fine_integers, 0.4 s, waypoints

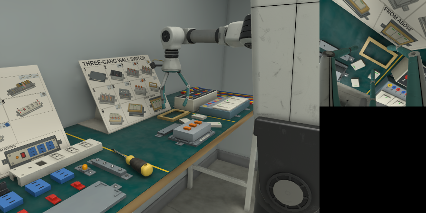R 579 -553 66, -1 1 -100, 5 -100 -1, 104, tips 0 -58 199, 50 29 200, -50 29 200. Base. Camera -28 353 359, 57 -77 -27, -80 -59 1
57903,-55291,6607,-31346,-845,119,10350,0,-5839,19946,5027,2912,19972,-5012,2913,19951,0,0,0

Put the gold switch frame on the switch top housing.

58237,-55642,4303,-31428,-225,49,10393,0,-6037,19947,5189,3024,19972,-5226,3025,19951,5,-10,3
